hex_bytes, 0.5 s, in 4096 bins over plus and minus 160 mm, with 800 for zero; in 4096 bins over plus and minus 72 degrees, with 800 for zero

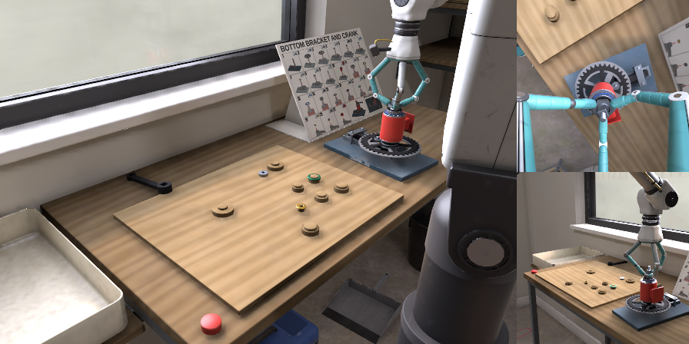R 354 400 1102, 0 100 0, 24 0 97, 27, tips 0 -19 168, 18 10 168, -17 10 168. Base. Camera 532, 0 46 89, 100 0 0

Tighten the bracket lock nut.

8037FD805802802D5CF0880086E7C07977C67BB8677BB7B4800800800
